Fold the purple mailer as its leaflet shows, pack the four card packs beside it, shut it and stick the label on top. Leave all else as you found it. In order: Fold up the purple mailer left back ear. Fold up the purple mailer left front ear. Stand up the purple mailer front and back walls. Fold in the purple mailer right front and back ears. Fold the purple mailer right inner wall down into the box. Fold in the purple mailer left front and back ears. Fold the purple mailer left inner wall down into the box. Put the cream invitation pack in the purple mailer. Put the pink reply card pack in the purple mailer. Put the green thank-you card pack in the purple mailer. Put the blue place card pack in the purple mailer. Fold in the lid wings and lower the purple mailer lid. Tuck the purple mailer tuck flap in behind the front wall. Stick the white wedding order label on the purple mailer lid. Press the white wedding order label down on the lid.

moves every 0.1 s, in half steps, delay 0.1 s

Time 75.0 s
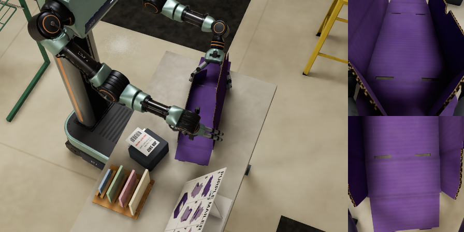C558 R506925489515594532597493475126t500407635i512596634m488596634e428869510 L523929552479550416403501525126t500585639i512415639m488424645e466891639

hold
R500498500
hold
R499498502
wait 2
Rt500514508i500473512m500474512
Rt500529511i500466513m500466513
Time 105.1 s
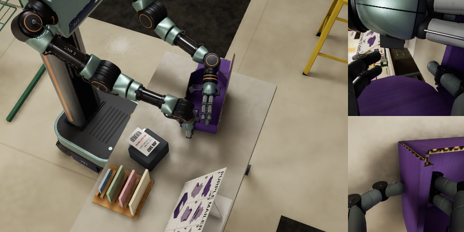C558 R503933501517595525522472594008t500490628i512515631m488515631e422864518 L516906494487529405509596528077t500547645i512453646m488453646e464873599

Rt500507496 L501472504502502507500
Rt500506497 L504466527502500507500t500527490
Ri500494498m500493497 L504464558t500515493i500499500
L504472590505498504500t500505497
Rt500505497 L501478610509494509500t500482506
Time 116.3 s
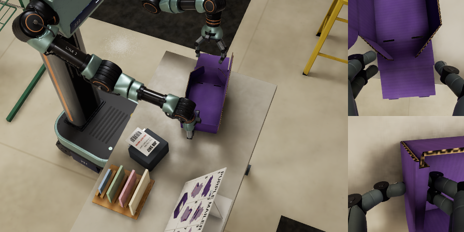C558 R503934499515597520522477595006t500492627i512514630m488515629e422864519 L523907570492591459408509537086t500552645i512449646m488450646e465885633

R492506485495500503500
R492506487493500502500
R490506486493502502500
R490506486493502502500
R490506486
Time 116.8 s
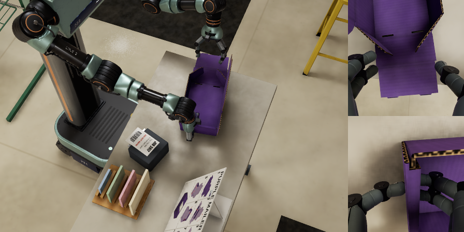C558 R502934496514598514522483596005t500492627i512514629m488514629e422865519 L523907570492591459408509537086t500552645i512449646m488450646e465885633

R492506487496500501500
Rt500505497i500496499m500495499
R493506496497500501500
R494506498
hold
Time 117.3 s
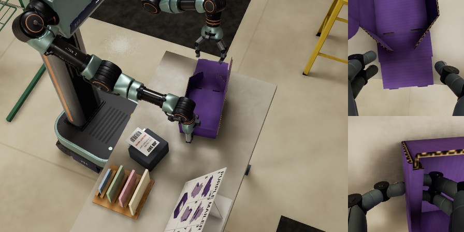C558 R502934494513598511522486597006t500492627i512514630m488514630e421865519 L523907570492591459408509537086t500552645i512449646m488450646e465885633

Rt500506497i500493498m500493498 L499502497502498501500
Rt500511493i500489495m500489495 L501526490504490499500
Rt500513491i500487494m500487494 L505550485507482498500
L506560483509478497500
L505556485509476497500
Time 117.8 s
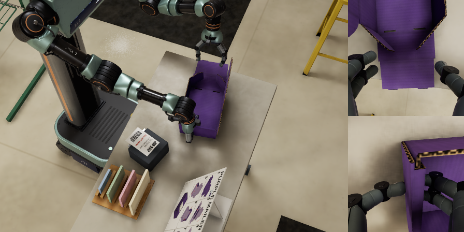C558 R502934494513599511522486597005t500492627i512514629m488514629e421865519 L524914568496592462405508529086t500552645i512449646m488450646e461886629

Ri500488495 L503534491
Rt500514490
hold
hold
L491502472500498500500
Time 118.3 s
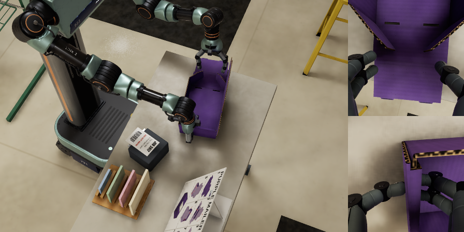C558 R502934494513599511522487597005t500492627i512513629m488514629e421865519 L525920566500594465403508521086t500552645i512449646m488450646e459887627

L483508444502496501500
L480510432
L482508435499498502500
L484506442
L484504446496500501500
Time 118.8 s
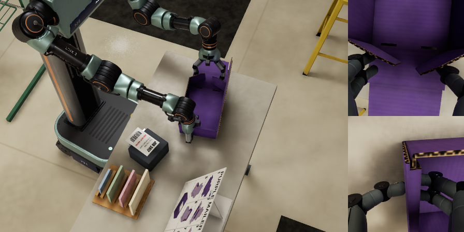C558 R502934494513599511522487597004t500492627i512514630m488513629e422865519 L521923554500594465402507519086t500552645i512449646m488450646e456886616

L486502449494500500500
L487502449494500500500
L486502449493500502500t500501500
L487502456493500502500
L492500472
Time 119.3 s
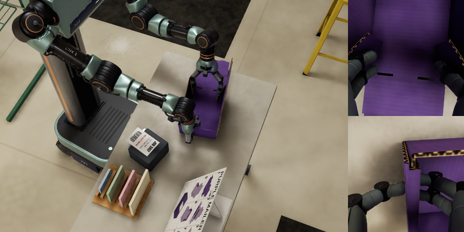C558 R502934493513599511523487596004t500492627i512513630m488513629e421865519 L518924539499592460402507519085t500551646i512450646m488450646e454883606

L497496495t500502500i500499501
L504494527
L512494553503500499500
L515492562i500499500
L514492564503500499500
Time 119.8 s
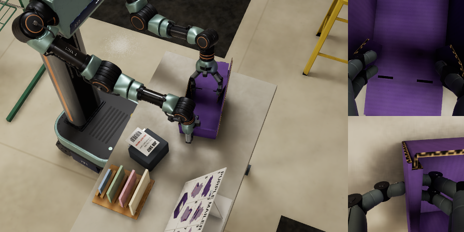C558 R502934494513599511523487597005t500492627i512514630m488514629e421865519 L519923543499592460402507519086t500552646i512450647m488450646e455885611

L514492564503500499500
L512492559504500501500t500499500
L507494536t500499500
Rt500514488m500489495
Li500500499
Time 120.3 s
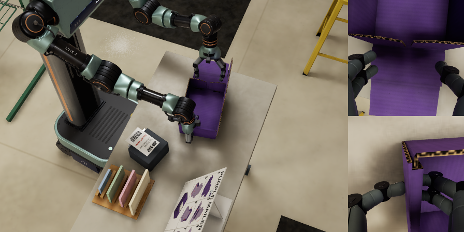C558 R502934494513599510523487597005t500492627i512514630m488514629e421865519 L522921557499592462402507519086t500552646i512449647m488450646e457886620

hold
hold
hold
R495506503504500499500 L508492526503526497500t500495500i500506500m500506500
R494506500509500499500 L515488549506554496500
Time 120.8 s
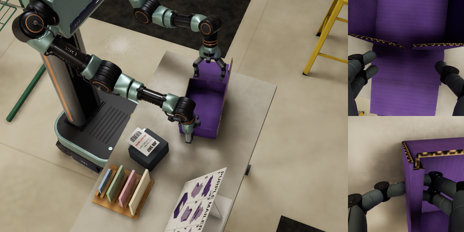C558 R502934494513598511522486596005t500492627i512514630m488514629e421865519 L522921557498593462403507522086t500552646i512449646m488450646e459886621

R494506500511500499500 L517486556506562494500i500506500
R494506500511500499500 L515486556504564493500t500498500
R494506500509500497500 L511484548499562489500t500498500
R494506500509500497500 L505488542493560483500t500502500
L497490535488558479500t500498500i500504500m500504500
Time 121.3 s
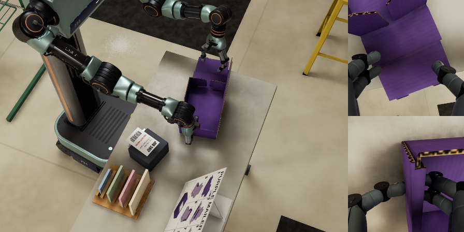C558 R502934493515597519522478595005t500492627i512514630m488514630e421864515 L526918572487594469432514572075t500547646i512456646m488455646e467883630

L494490532482558477500i500500501m500500501
R495504503 L493492527479554476500t500498500i500499500
L490494528477552475500m500499500
L488496530475552475500
L486500529473552474500
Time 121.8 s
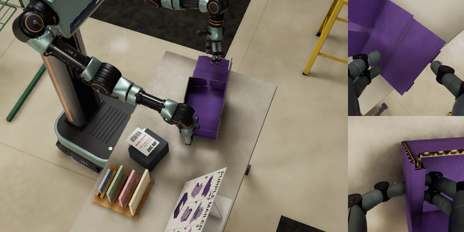C558 R502934493516597520522477595005t500492627i512514630m488514630e421863515 L525916580490590458482540590073t500546646i512456646m488456647e465885647

L486516523476546477500
L488534517481538481500
L491552503489524490500
Ri500489495 L492560491495508496500
L495540490
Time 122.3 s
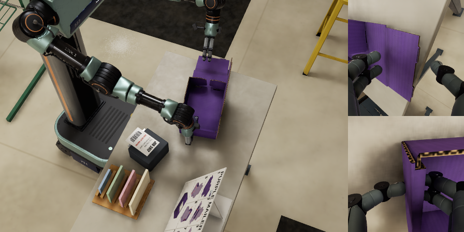C558 R502934493516597520522477595005t500492627i512514630m488514630e421863515 L522924584488584447519555582073t500546646i512456646m488456647e461886654

hold
hold
L498498499
L499498497
L497498489
